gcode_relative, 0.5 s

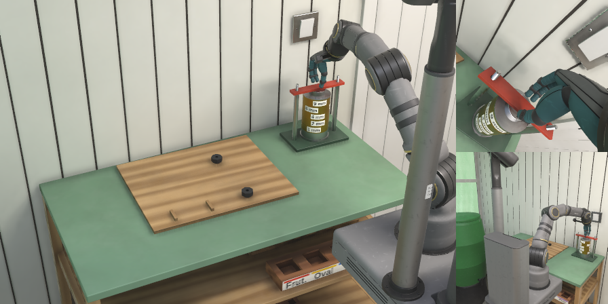R 635 -40 192, 1 0 -100, 100 -2 1, 26, tips 13 19 104, 18 58 105, 4 58 106. Base. Camera -918 964 1096, 77 -36 -53, -42 -91 -1

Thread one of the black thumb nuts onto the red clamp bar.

G91 G1 X-60.4 Y50.6 Z30.6 A0.0 B0.4 C0.0 S45.7
M100 (thumb) 0.0 -8.3 -0.1
M100 (index) 0.0 10.7 0.0
M100 (middle) 0.0 8.3 -0.1
